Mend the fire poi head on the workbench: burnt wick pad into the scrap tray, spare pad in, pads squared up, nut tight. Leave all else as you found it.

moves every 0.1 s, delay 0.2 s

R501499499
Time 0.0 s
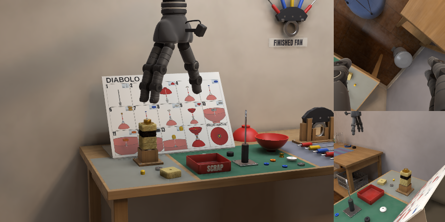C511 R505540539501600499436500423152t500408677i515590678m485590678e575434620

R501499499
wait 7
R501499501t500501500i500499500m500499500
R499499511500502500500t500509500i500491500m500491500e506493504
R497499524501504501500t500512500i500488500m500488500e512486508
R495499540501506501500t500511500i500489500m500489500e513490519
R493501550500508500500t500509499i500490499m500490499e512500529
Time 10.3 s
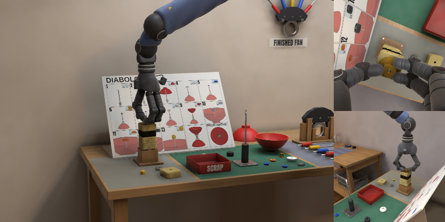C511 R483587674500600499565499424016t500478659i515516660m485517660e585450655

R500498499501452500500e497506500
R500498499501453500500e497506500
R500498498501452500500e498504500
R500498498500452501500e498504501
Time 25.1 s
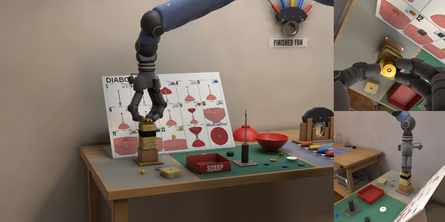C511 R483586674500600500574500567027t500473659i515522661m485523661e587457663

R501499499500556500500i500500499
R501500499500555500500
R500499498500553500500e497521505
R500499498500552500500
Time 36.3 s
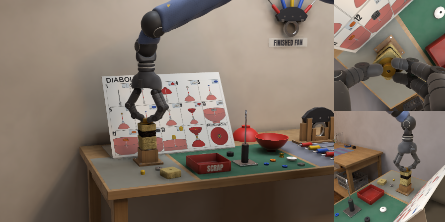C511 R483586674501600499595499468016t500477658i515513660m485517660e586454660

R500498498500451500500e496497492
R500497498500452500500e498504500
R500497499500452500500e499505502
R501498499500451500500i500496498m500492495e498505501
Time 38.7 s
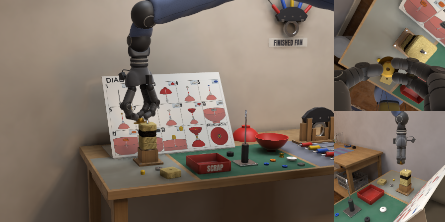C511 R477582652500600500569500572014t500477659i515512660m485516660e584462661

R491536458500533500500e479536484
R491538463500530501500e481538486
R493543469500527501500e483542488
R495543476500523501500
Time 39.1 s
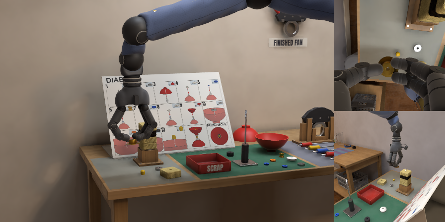C511 R472597634500600500595500530014t500477659i515512660m485515660e575475655

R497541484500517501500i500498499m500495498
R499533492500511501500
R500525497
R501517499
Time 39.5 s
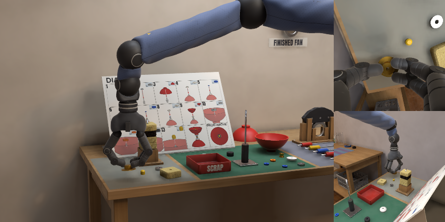C511 R470615626500600500600500500014t500477659i515512660m485515660e570491651

R501508499500500500500
hold
hold
R500499499
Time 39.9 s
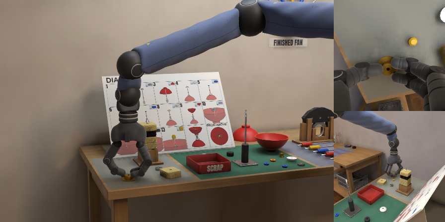C511 R470621626500600500600500497014t500477659i515512660m485516660e569497651

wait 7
Rm500495498
Rt500502499i500499499m500498499
Rt500499500i500501500m500501500
Rt500498500i500502500m500502500
Rt500497500i500503500m500503500
Rt500495500i500505500m500505500
Rt500492500i500513500m500509500
Rt500496500m500508500
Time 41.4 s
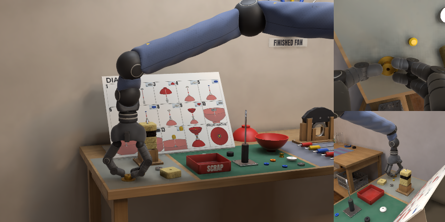C511 R470621626500600500600500497017t500475659i515513660m485517660e569497651

Rt500500499
Rt500502500
Rt500502500
hold
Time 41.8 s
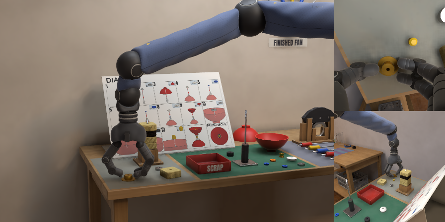C511 R470621626500600500600500497033t500470659i515525660m485526660e569497651

hold
R501494499
R501486498i500501500
R501473500t500492500i500509501m500509501
R502460504500498500500t500491501
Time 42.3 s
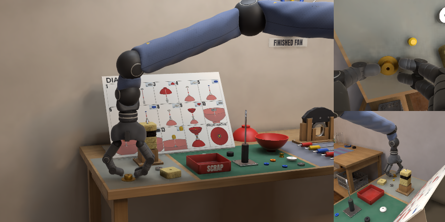C511 R470620626500600500600500497032t500472659i515526660m485526660e569496651

R503452512500496500500
R506453519500495500500t500497501
R507455525500495500500
R508457532500494499500
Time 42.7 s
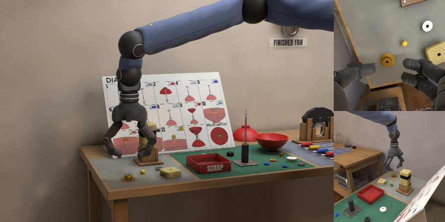C511 R471603629499600500600501501048t500463660i515534661m485534661e572486654

R510462535500493499500
R510465539500493499500
R511469541500493499500
R512472543501492499500
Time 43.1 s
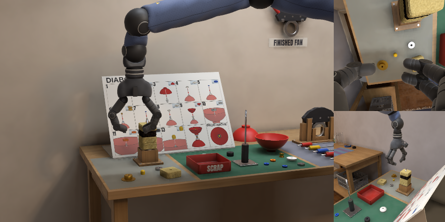C511 R475586643499600500599501511049t500463660i515535661m485535661e579474660

R513477545501491500500e513484510
R512482545500491500500
R511492541500492500500
R508505531500493499500
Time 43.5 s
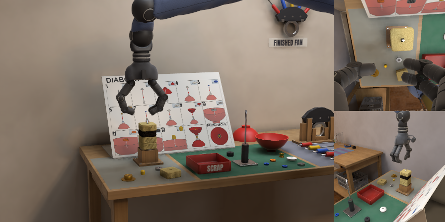C511 R480576662499600500597501523049t500463660i515535661m485535661e586466666

R505511517501495499500
R502511505
R501506500
hold
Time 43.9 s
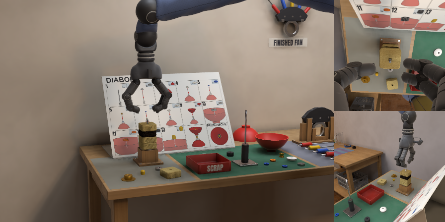C511 R483578674500600500595500531049t500463660i515535661m485535661e590465670

hold
hold
hold
Rt500497503i500504503m500503503
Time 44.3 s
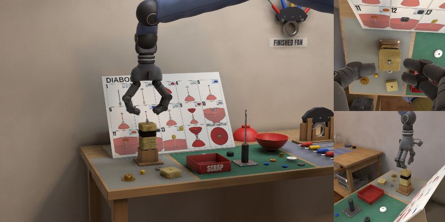C511 R483579674500600500595500531049t500463660i515535661m485535661e590466670

Rt500486511i500516512m500516512
Rt500469518i500536518m500536518
Rt500456514i500547513m500547513
Rt500464507i500533506m500533506
Rm500516500
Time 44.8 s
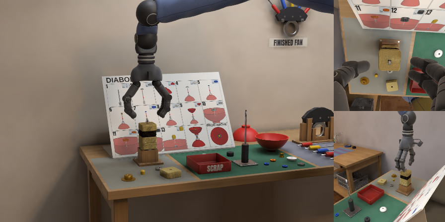C511 R483579674500600500595500531096t500442675i515560677m485560677e590466670

Rt500488498i500509499m500509499
hold
hold
Rt500500499i500499500m500500499
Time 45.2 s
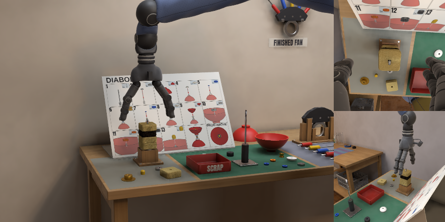C511 R483579674500600500595500531152t500411678i515588678m485588679e590466670

R501500498500499500500t500509500i500490500m500490500
R502502498500498500500t500512500i500488500m500488500
R503503499t500512500i500489500m500489500
R502503499t500509500i500489500m500489500
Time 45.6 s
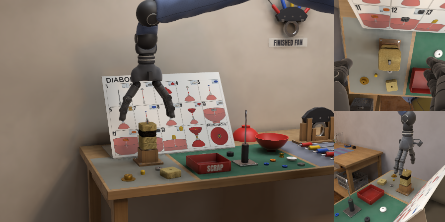C511 R483580674500600500595500532148t500413677i515584679m485585679e590466670

R501503499500499501500t500506500i500489500m500489500
R501504499t500506500i500489500m500489500
R501504499500500500500t500506500i500489500m500489500
R500504498t500507500i500489500m500489500
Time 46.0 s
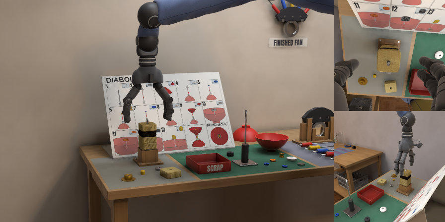C511 R484582674500600500594501534123t500425677i515570678m485570679e590467671

R500504498t500507500i500489500m500489500
R500504499t500508500i500489500m500489500
R500504499t500508500i500489500m500489500
R500504498t500509500i500495500m500491500
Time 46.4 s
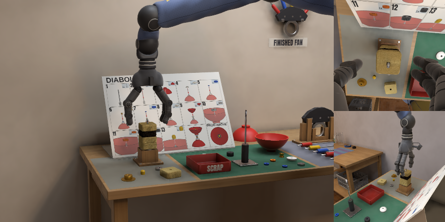C511 R484584674500600500594500534102t500433677i515557678m485558678e590468672

R501504498t500509500i500495500m500495500
R501504498t500509500i500496500m500497500
R501504499t500509500
R500504499t500499500m500497500
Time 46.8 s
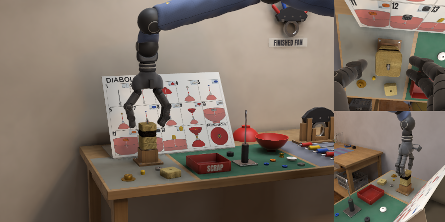C511 R484586674500600500594500534083t500444677i515549678m485548678e590470672

R500502499500499500500t500502499i500494499m500493499
Rt500505500i500495500m500495500
Rt500504500i500495500m500495500
R501498498t500505500i500495500m500495500
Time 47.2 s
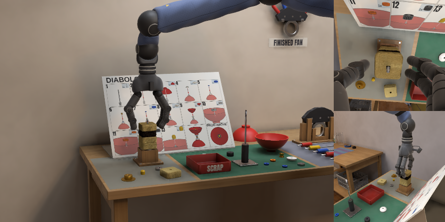C511 R484588674500600500594500534074t500448677i515544678m485544678e589471672

Rt500505500i500495500m500495500
Ri500495500m500495500
Rt500505500i500495500m500495500
Rt500505500i500495500m500495500
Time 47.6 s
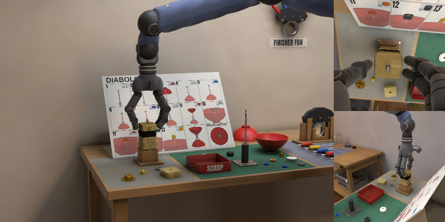C511 R484588674500600500594500534062t500454677i515539678m485538678e590471672

Rt500505500i500495500m500495500
Rt500501500i500495500m500495500
Rt500503499i500498499m500498499
Rt500506499i500497499m500497499
Rt500510498i500495499m500495499
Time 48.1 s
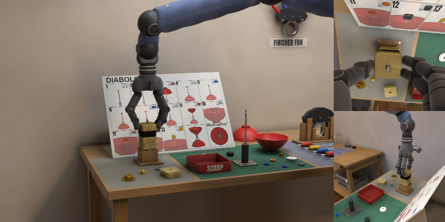C511 R484588674500600500594500534053t500458677i515534678m485533678e590471672

Ri500495499
Rt500509498i500494499m500493499
R500497499i500493499
R500490499
R500481498
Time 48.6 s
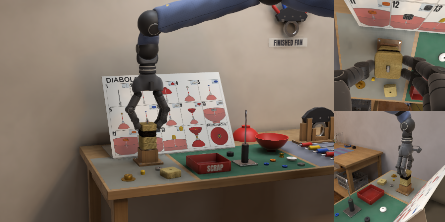C511 R484588674500600500594500534052t500460677i515534678m485534678e590471672

R501471498
R500467498
R495469493500505500500
R489478486500510500500
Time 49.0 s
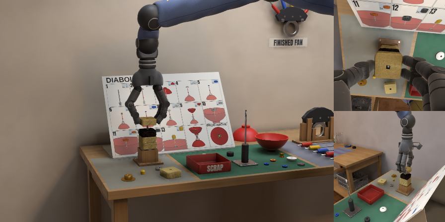C511 R484582674500600500594500534052t500460676i515534678m485534678e591467671

R481489478500514500500
R476501472500516500500e472511472
R474513469501517499500e470513466
R474521470501516500500e470518467
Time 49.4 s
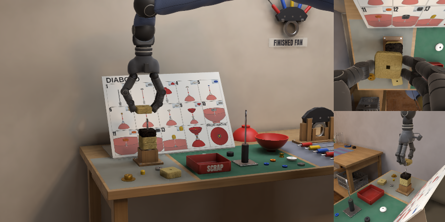C511 R479572669499600499598501522052t500460676i515534678m485534678e587464667

R478531473500514500500
R482538479500512501500
R486544483500510501500
R490546488501508501500
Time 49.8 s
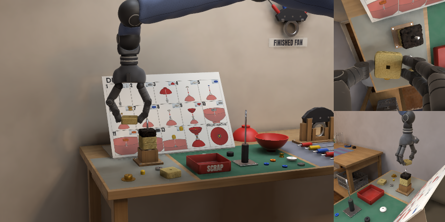C511 R468581658501600500600499499052t500460676i515534678m485534678e576471654

R494546491501505501500
R497544493500504501500
R499537496500503501500
R500531498e495531497
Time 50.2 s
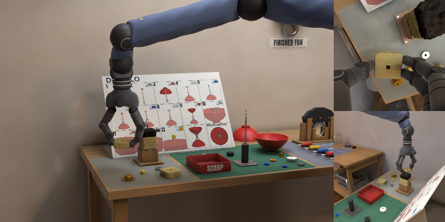C511 R463601653500600500599499486052t500460676i515534678m485534678e569486650

R500523499
R501518499
R501509498
hold
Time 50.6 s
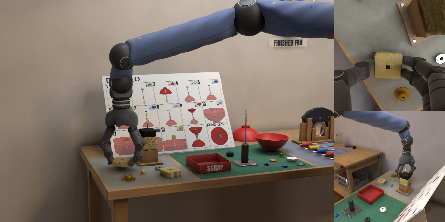C511 R462616652500600499599500484052t500460676i515534678m485534678e568497649

hold
hold
hold
hold
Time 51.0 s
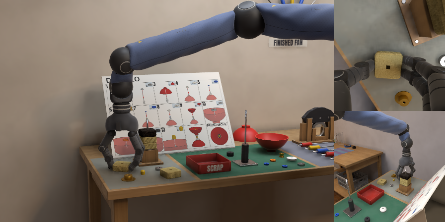C511 R462618652500600500599500484052t500460676i515534678m485534678e568499649

Rt500504499i500496499m500496499
Rt500500499i500499500m500499500
Rt500499500i500502500m500502500
Rt500498500i500503500m500503500
Rt500497500i500505500m500505500
Rt500494500i500508500m500509500
Rt500496500m500507500
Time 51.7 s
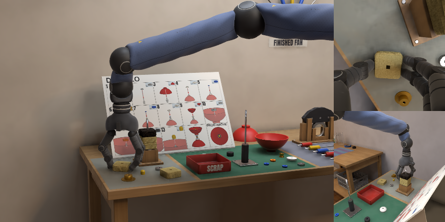C511 R462618652500600500599500484056t500458676i515536678m485536678e568499649

Rt500500501
hold
Rt500502500
R501492499
R501480499
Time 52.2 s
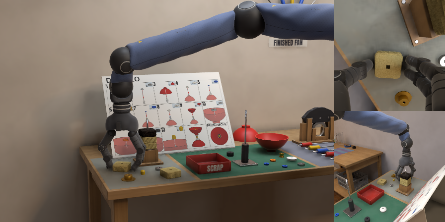C511 R462618652500600500599500484066t500455677i515543678m485543678e568499649

R502466501500504500500t500497500i500503500m500504500
R505455503500510500500
R509450508500516500500t500497500m500503500
R514453514500521499500e511470509
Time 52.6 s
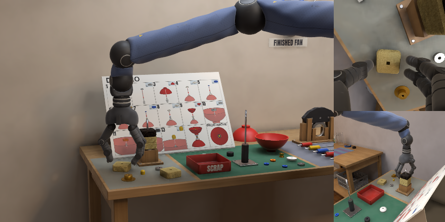C511 R463611652499600500598500482066t500455677i515544678m485544678e569494651

R519456520500527499500e515470514
R524459525500532499500e520471519
R528467529499535500500e521473521
R530473532499538500500e524479524
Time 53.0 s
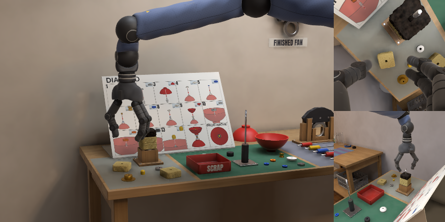C511 R468591658499600500588501453071t500452677i515546678m485546678e576480658

R527485529500537499500e520490520
R520502521500532499500e511501513
R512511511500522499500e504508507
R504511503e499510502
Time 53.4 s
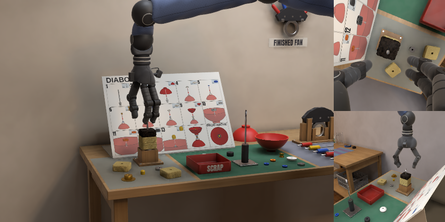C511 R480580671499600500552501414071t500452677i515546678m485546678e588469669

R501507499500502500500
hold
hold
hold
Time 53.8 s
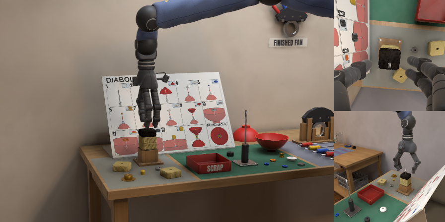C511 R483585674500600500533500406071t500452677i515546678m485546678e589471672

hold
R501503499
R501509498t500504500i500496500m500496500
R501517498t500505500i500495500m500495500
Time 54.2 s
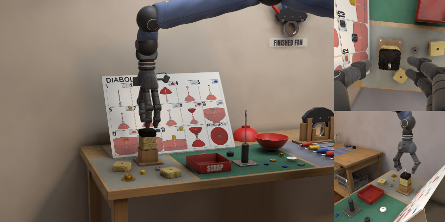C511 R483585674500600500533500406071t500452677i515546678m485546678e590471672

R500521498t500505500i500495500m500495500
R500515499t500505500i500495500m500495500
Rt500505500i500495500m500495500
Rt500505500i500495500m500495500
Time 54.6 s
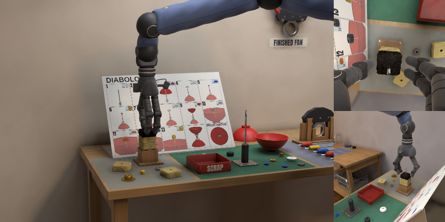C511 R483592674500600500534500406063t500456677i515542678m485542678e589476673

Rt500505500i500495500m500494500
Rt500505500i500494500m500494500
Rt500501500i500499500m500499500
R500497498t500504499i500497499m500497499
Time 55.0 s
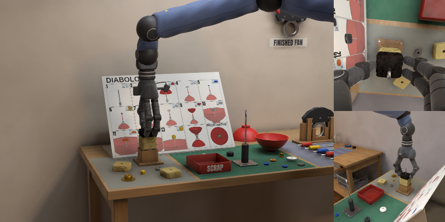C511 R483593674500600500534500406053t500461677i515537678m485537679e589476673

R501486498t500508498i500495498m500495498
R501473499t500509498i500494498m500494498
R501459499
R502454498500499499500t500509498i500493499m500494499e501476491
R509462495500494499500
